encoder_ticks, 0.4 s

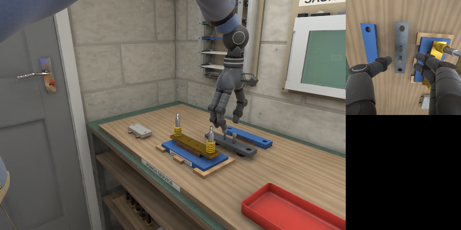R joints 121 5 -121 79 -69 36 -38, 850 70 891, -3 -1 -100, -94 -34 3, 57, tips 0 -40 177, 15 39 178, -15 39 178. Torso joints 466. Camera 450 -556 1170, 29 90 -34, 95 -32 -2
3422,2099,668,2942,1258,2462,1611,57,0,-40,177,15,39,178,-15,39,178,466

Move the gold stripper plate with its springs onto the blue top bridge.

3443,2138,709,3059,1260,2433,1691,57,0,-41,177,15,39,178,-15,39,178,467
